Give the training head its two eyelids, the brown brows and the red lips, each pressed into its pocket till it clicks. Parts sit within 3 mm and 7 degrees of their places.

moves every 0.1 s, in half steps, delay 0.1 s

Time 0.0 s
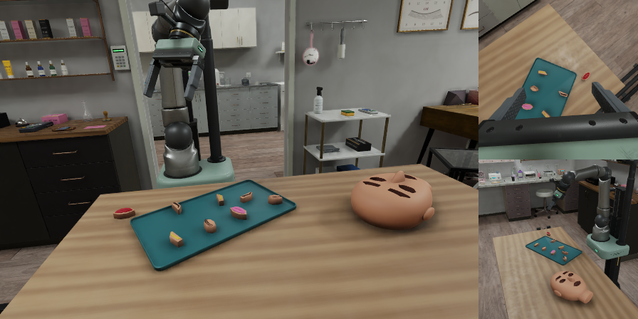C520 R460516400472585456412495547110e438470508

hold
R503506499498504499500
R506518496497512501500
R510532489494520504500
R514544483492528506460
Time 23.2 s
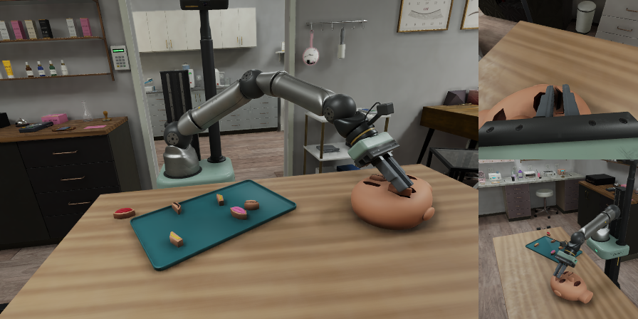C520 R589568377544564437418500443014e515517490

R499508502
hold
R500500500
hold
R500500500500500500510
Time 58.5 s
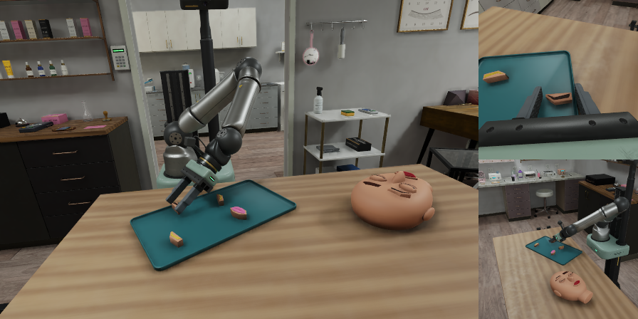C520 R454586402435560454442500582053e511507506

R500500500500500500460
R500500500500500500460
R500500500500500500460
R500500500500500500490
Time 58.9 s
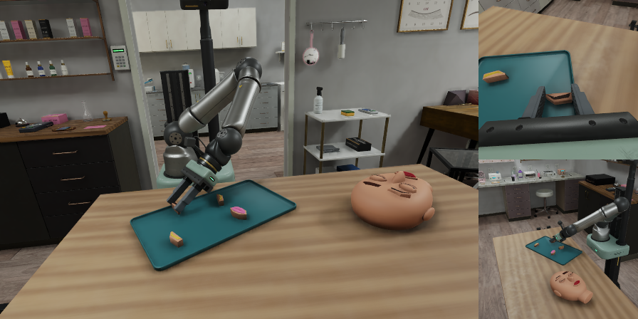C520 R454586402435560454442500582042e511507506

R500500500500500500490
R500500500500500500490
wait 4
R504488499500498500500
R509478499500494500500
R517472499500486500500
R526468498500480500500
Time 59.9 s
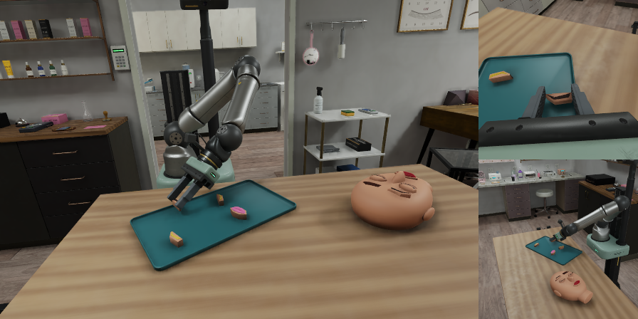C520 R455583402436560451439500579042e509505507

R537466497500472500500
R545470496500466500500
R549476497500464500500
R550478495500464500500
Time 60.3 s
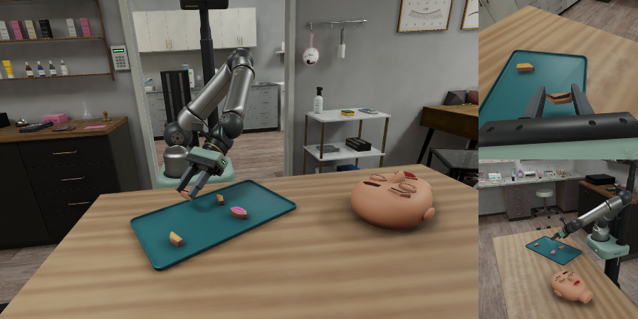C520 R464576401449560438423500564042e504498515

R548480494500464500500
R548482494500462500500
R550486495500462500500
R549486497500464500500
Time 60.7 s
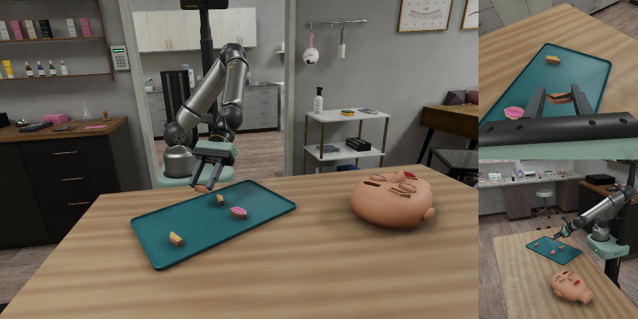C520 R475572400468560427408500539042e497493521

R549486497500464500500
R548488494500464500500
R548490494500464500500
R550490495501464498500
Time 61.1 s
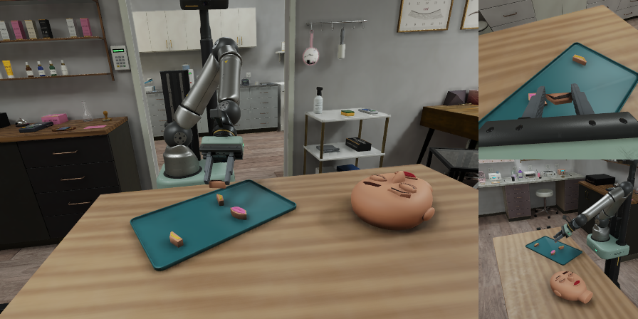C520 R486569399489560421401499513042e490487523

R549488497501462498500
R548490494498462499500
R548490494498462499500
R550492495500464500500e448472464
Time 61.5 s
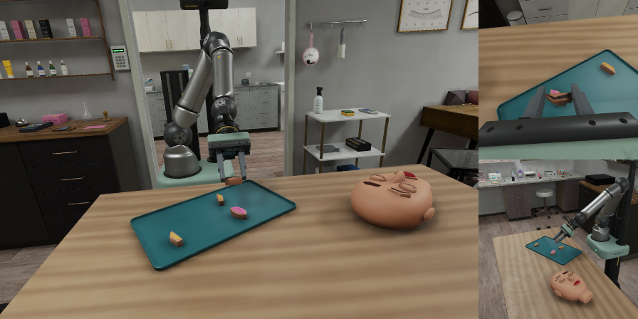C520 R497567398513560421401500484042e482482520

R547492496500464500500e442472458
R549492497500462500500e445476455
R550492495501462498500e447480449
R548492494501464498500e453486449
